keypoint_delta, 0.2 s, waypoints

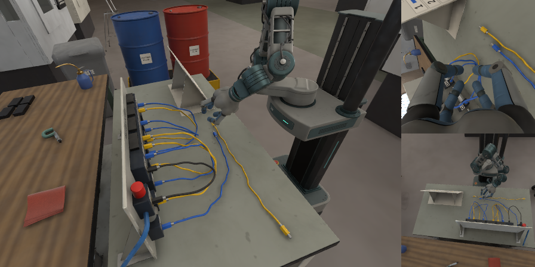R 14 463 678, -53 73 43, -6 48 -88, 35, tips 0 -27 158, 26 0 157, 0 27 157, -26 0 158. Base. Camera 632, -4 65 76, 100 6 0

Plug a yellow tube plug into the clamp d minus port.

R509549531530500521514504515t500500500i500500501m500500500r499500500 B500500500
